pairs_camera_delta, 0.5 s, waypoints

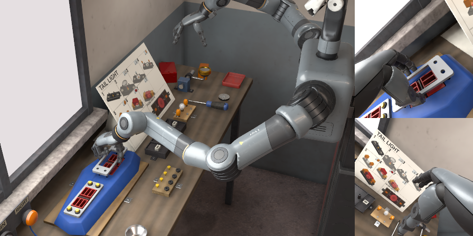R 50 -302 1909, 0 83 56, -96 -16 23, 96, tips 17 -13 122, 29 106 123, 6 107 125, -18 107 121. L -242 140 1740, -2 82 57, 92 24 -31, 56, tips 16 -10 124, 27 -83 125, 6 -83 125, -14 -43 57. Base. Camera 1181, 1 -83 -56

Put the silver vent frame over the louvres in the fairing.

R: position x=+0 y=+0 z=+0 thumb thumb_x=+0 thumb_y=+0 thumb_z=+0 | L: position x=+5 y=+9 z=+4 rotation rx=+0.0 ry=+0.1 rz=+0.0 grip=-15 thumb thumb_x=+2 thumb_y=-8 thumb_z=+0 index index_x=+0 index_y=+3 index_z=+0 middle middle_x=+0 middle_y=+4 middle_z=-1 ring ring_x=+0 ring_y=+0 ring_z=+0 | base forward=+0 left=+0 turn_left=+0.0
